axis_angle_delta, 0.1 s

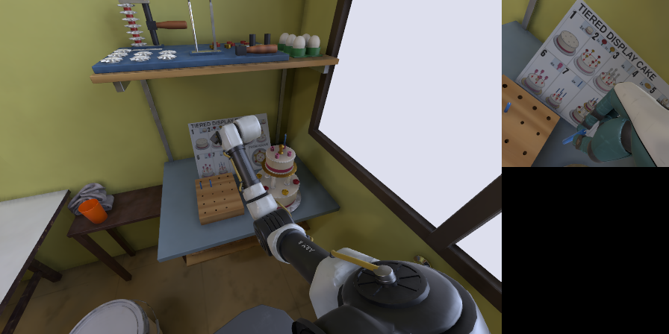R 628 -319 229, 7 -1 -100, 98 -17 7, 0, tips 15 37 125, 16 54 126, 7 44 67, -10 41 60, -21 40 54. Base. Head -32 40. Camera 66 -49 699, 65 -40 -65, -53 -85 0

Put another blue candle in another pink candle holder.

position: -2.5 -2.8 3.3; rotation: 0.08 0.09 -0.99 2.5; thumb: 0.1 0.7 -0.2; index: 0.1 -0.7 -0.2; middle: 0.0 0.0 0.0; ring: 0.0 0.0 0.0; little: 0.1 -0.1 0.1
